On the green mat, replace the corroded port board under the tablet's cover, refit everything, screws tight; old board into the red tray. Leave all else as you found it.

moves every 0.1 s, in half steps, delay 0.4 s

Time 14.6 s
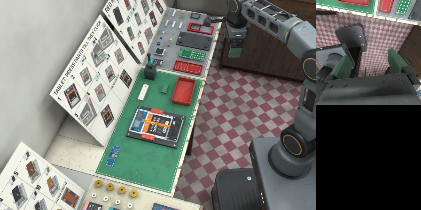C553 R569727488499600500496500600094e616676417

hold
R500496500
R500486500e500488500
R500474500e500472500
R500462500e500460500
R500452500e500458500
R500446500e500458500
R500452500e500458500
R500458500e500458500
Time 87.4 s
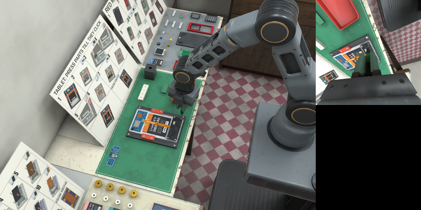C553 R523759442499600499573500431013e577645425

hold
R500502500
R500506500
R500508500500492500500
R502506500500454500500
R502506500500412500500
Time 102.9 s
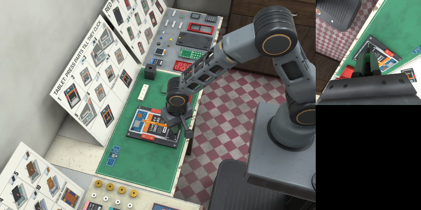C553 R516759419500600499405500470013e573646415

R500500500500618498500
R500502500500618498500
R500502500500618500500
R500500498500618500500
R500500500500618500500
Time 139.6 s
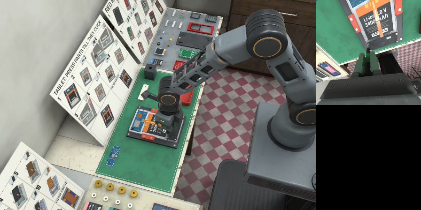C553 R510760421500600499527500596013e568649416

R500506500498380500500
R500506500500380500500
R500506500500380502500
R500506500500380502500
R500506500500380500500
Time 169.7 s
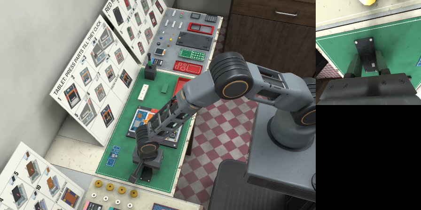C553 R493784392500600499404500529039e548671402

R500480500
R501458504500500500494
R504442522
R507440544
R511460574
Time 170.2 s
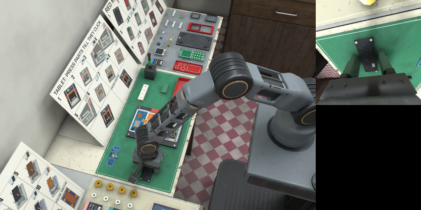C553 R492783392500600499404500529050e549670402

R514484595500500500494
R515498608
R516498610502500500494
R517500607
R514500602500500500494
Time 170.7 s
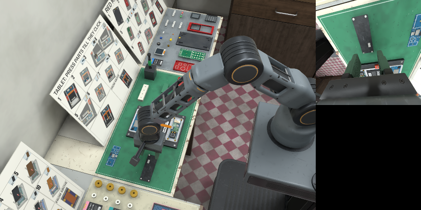C553 R495772407500600499404500529038e555662410

R511504584500500500500
R509508560502500500494
R506512530
R501510512500500500493
R501506504
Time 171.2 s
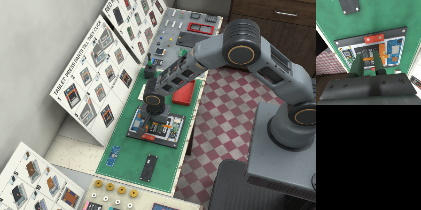C553 R499772434500600499404500529026e557661423

hold
hold
hold
hold
R500512500
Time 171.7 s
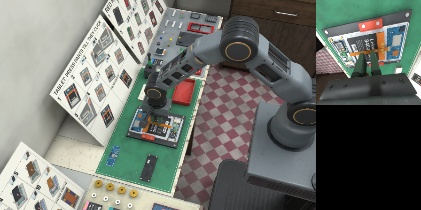C553 R500774438500600499404500529013e556662425

R500522500
R500524500
R500520498
R501516498
R500510500
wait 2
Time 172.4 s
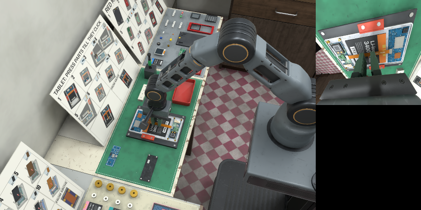C553 R500778438500600499404500529013e554664426

R500500500502500500486
hold
hold
hold
hold
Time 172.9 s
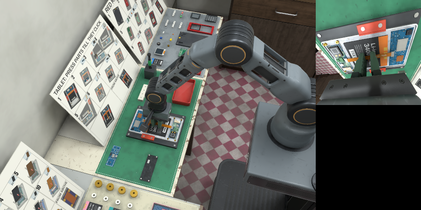C553 R500780438500600499404500529013e554665426

hold
R500496500
R500494500
R500490500
R500488500
R498476499
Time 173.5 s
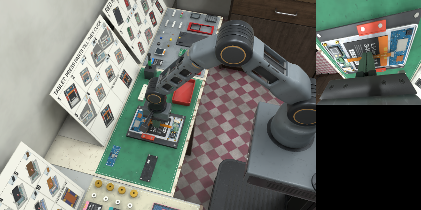C553 R500780437500600500404500529000e554665426

R495466489
R480470462
R460482432
R449494414
R449502414
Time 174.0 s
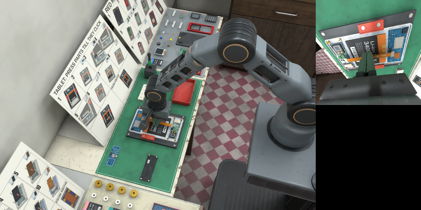C553 R500774437500600500404500529000e556662425

R458522426
R467542442
R481550468
R493546489
R500532500
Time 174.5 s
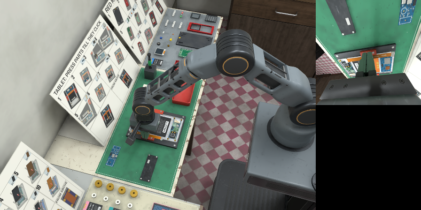C553 R488774417500600500404500529000e551667415

R500518502
R500508502
hold
hold
hold
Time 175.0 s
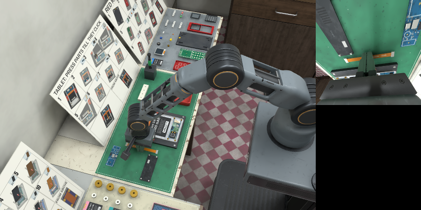C553 R485784413500600500404500529000e546674413

hold
R500500500
hold
hold
hold
R500500500500500500514
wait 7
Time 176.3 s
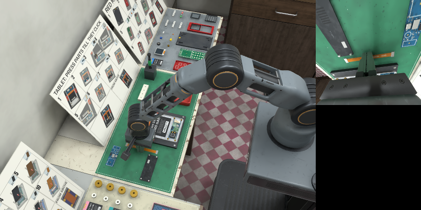C553 R485784413500600500404500529008e546674413

R500482502
R503462505500500500513
R517446516
R533444531500500500515
R556462548
R574484562
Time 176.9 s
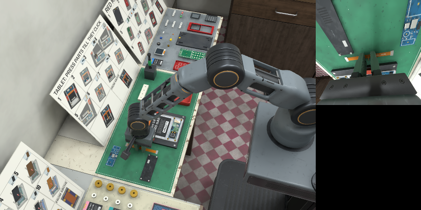C553 R485780413500600500404500529014e547672413

R580498570
R580500570
R581500568
R577500565
R561504552
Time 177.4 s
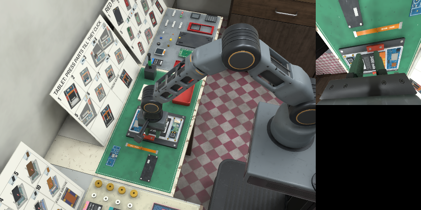C553 R501772426500600500404500529029e558659419

R542508537
R521510519
R508510508
R502508501
hold
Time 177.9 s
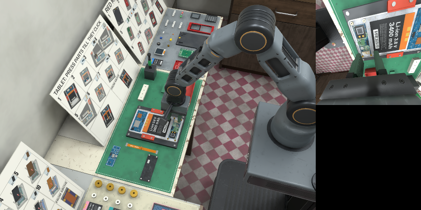C553 R518773441500600500404500529029e565653427

hold
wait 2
R500512500
R500524500
R500526502
R500522502
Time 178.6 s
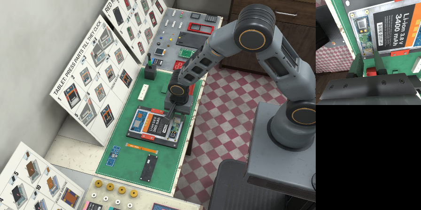C553 R519774442500600500404500529029e565654428

R500516500498500500500
R498510500
R498504500
hold
R500502500500500500493
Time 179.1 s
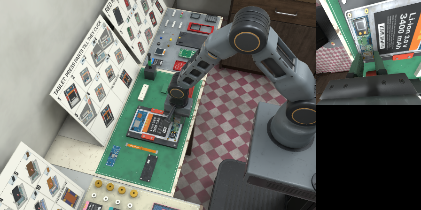C553 R520780442500600500404500529029e562657429

hold
hold
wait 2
R500502500500500500493
hold
R500502500500500500493
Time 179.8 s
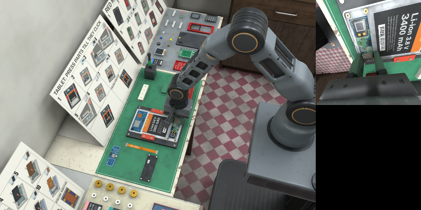C553 R519780442500600499404500529023e561658429

R500502500500500500504
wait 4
R500498500
R500496500
R500492500
R498490500
R498476500
R496464507
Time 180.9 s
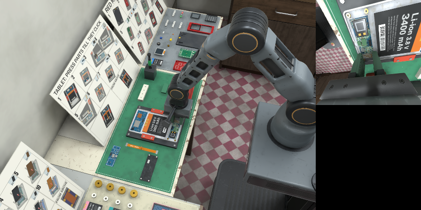C553 R519780442500600499404500529023e562657429

R477466531
R453476558
R441490575
R440500579
R449524567
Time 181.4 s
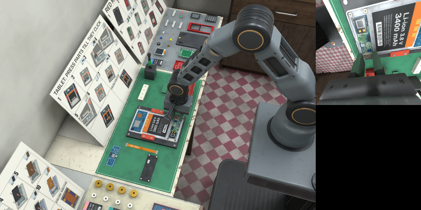C553 R517773444499600500404499529023e565655429

R461546547
R480554526
R494546508
R500532500
R500518498
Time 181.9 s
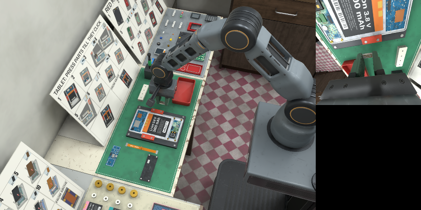C553 R504777462500600499404500529023e557666438

hold
R500502500
hold
hold
hold
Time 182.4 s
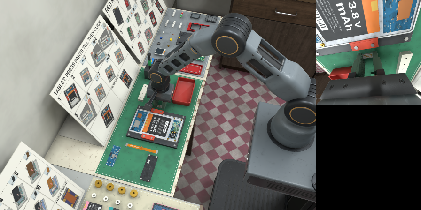C553 R503784463500600499404500529023e554671440

R500502500500500500510
R500502500500500500506
hold
hold
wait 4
R502482500
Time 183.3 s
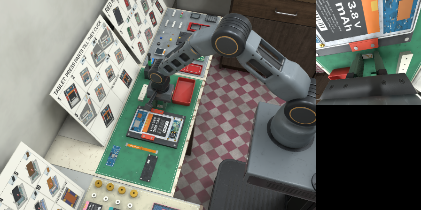C553 R503784463500600499404500529029e554671440

R503462497500500500493
R511444485
R519440468
R537458445
R551484425500500498493
R555498418
R552500421
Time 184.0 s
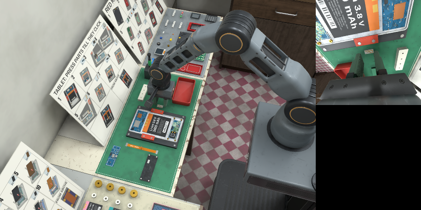C553 R504775461499600499404499529029e559663437

R544504437500500500500
R530510457
R515512478
R506510492
R501506498
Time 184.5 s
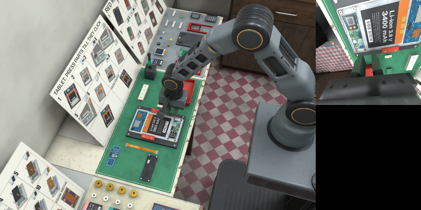C553 R517772442500600500404500529018e566653427

hold
hold
hold
hold
R500512500
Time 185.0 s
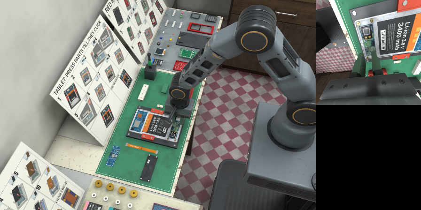C553 R520774437500600500404500529018e565653425

R500524500
R500528500
R500524500
R498516500
R500510500
R500504500
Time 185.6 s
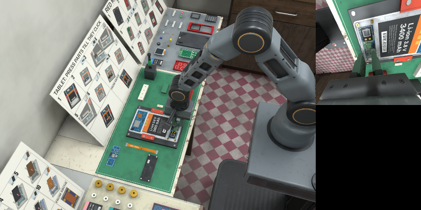C553 R520778437500600500404500529018e563655426

hold
R500500500500500500494
hold
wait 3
R500500500500500500496
hold
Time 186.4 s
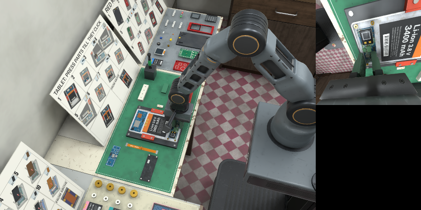C553 R520780437500600500404500529018e561657427

R498500500500500500497
hold
hold
hold
hold
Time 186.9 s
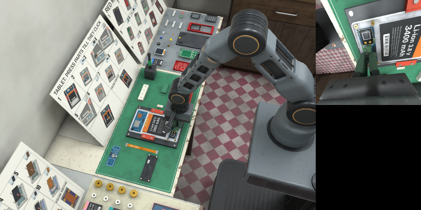C553 R520780437500600500404500529008e561657426

R500496500
R500492500
R500490500
R500488500
R499474496
R496460483
R485466448
R476482415
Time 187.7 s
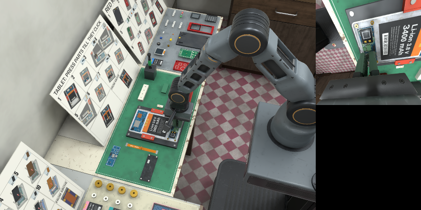C553 R520778437500600500404500529008e562656426

R471494396
R471498394
R470502392
R471504394
R474520406
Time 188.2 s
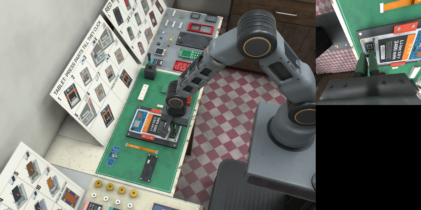C553 R515772422500600500404500529008e564653417

R479540425
R487552458
R497552486
R500538500
R500522500
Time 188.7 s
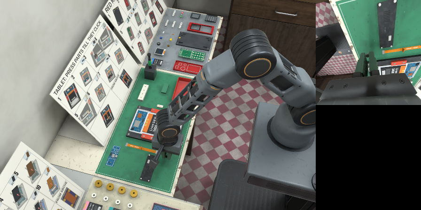C553 R508776397500600500404500529008e558658404

R500508500
hold
hold
hold
hold
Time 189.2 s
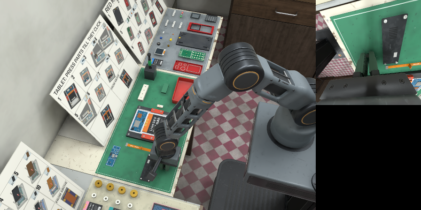C553 R507784395500600500404500529008e554664402

R500502502500500500509
hold
hold
hold
R500500500
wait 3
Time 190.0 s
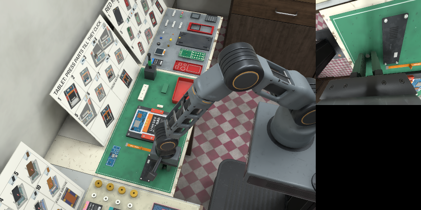C553 R507784395500600500404500529017e554664403

R500480500
R500460502500500500509
R504442517
R508440539500500500512
R514458569
R521484590
R523498599
R520500596
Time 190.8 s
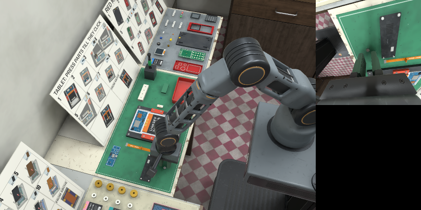C553 R508775397500600500404500529018e560657405

R518504578
R511508553
R505512528
R501510512
R501506504
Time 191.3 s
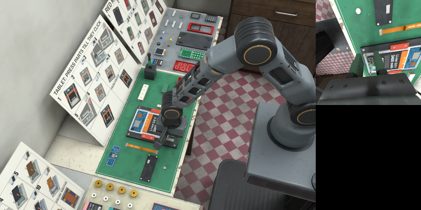C553 R513772420500600499404500529029e563653417

hold
hold
hold
hold
R500512500
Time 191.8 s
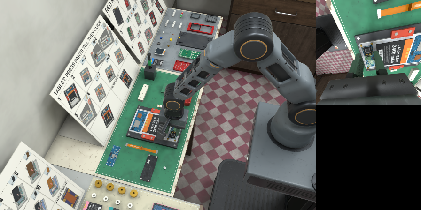C553 R515774426500600499404500529029e563654419

R500524500
R500528500
R500524500
R502518500
R502510500
R500504500
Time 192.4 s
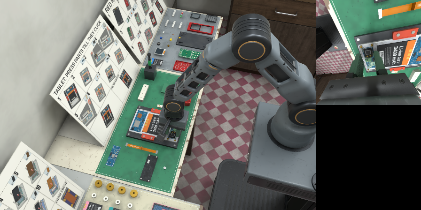C553 R515777426500600500404500529029e560656420

R500502500
hold
R500500500500500500494
hold
hold
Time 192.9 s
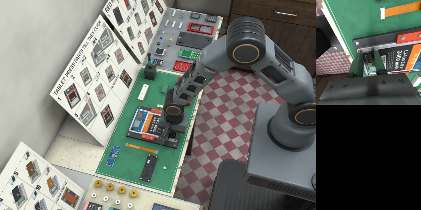C553 R515781426500600500404500529029e559658420

hold
hold
R500500500500500500494
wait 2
R500500500500500500494
R500500500500500500494
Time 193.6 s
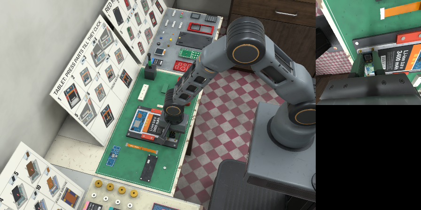C553 R515780426500600500404500529021e559658420

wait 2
R500496500
R500494500
R502490500
R500490498
R499472494
R498458484
R493464450
R485486417
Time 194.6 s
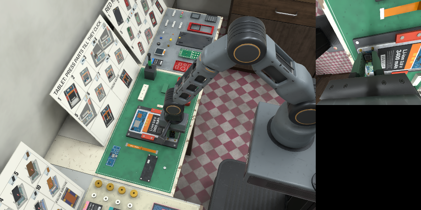C553 R515779426500600500404500529021e560657420

R483516409
R487538425
R493552456
R498552484
R500538500
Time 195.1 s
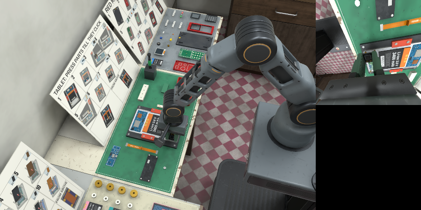C553 R512773413500600500404500529021e562655412

R500520502
hold
hold
hold
hold
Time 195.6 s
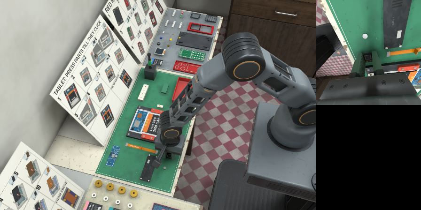C553 R511784405500600500404500529021e555661408

hold
R500504500500500500510
R500504500500500500509
hold
hold
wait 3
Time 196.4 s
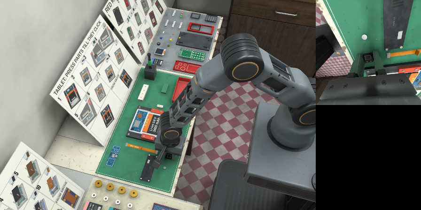C553 R511784405500600500404500529030e555662408

hold
R502484501
R501464504
R503444512
R506436525500500500497
R514456554500500500497
R518482580
R521498592
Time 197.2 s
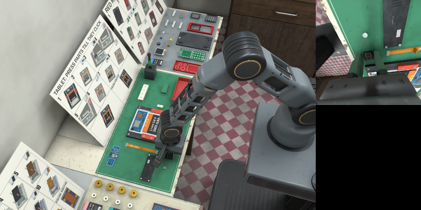C553 R511779406500600500404500529030e559657409

R520500586
R516504564
R511510543
R505512521
R502510510
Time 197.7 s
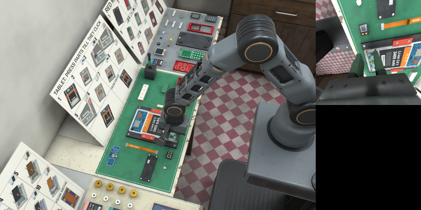C553 R516772423500600499404500529027e565652419

hold
hold
hold
hold
hold
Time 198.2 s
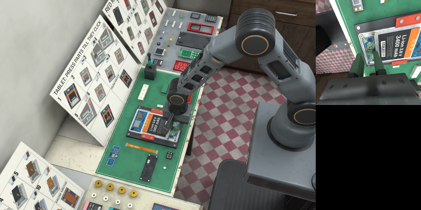C553 R518774431500600499404500529027e564653422

R498514499
R498526499
R498530500
R500524500
R500516500
R500510500
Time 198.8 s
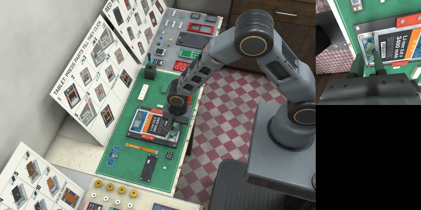C553 R518777431500600500404500529027e562655422

hold
R500502500
R500502500500500500493
hold
hold
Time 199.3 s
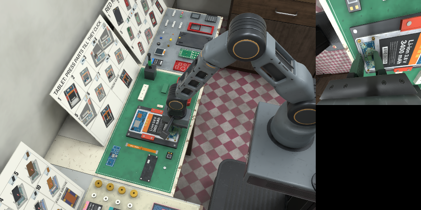C553 R518781431500600500404500529027e560657423

hold
R500502500500500500493
hold
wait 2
R498502500500500500493
R498502500500500500504
